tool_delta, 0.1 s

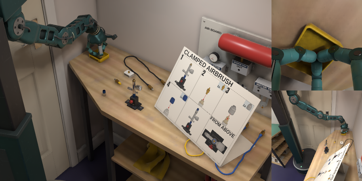R -204 1155 1703, 0 100 0, -62 0 -79, 3, tips 0 -10 137, 9 5 137, -9 5 137. Camera 1171, -1 63 77, 100 1 0

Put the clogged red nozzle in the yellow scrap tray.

R501500498500500500504t500497500i502501500m498501500
